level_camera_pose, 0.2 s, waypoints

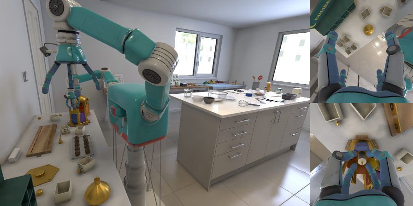R -669 401 1240, 0 100 0, -66 0 75, 35, tips 0 -24 123, 25 0 123, 0 24 123, -24 0 123. L -246 93 471, 0 100 0, -55 0 83, 126, tips 0 73 123, 73 0 123, 0 -73 123, -73 0 123. Base. Camera 577, 1 27 96, 100 -4 0
R333600560500600500434500575035t500500500i500500500m500500500r500500500 L439523368500600500445500583126t500500500i500500500m500500500r500500500 B500500500

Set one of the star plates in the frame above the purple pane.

R333595553500600500442500582036r499500499 L438523368
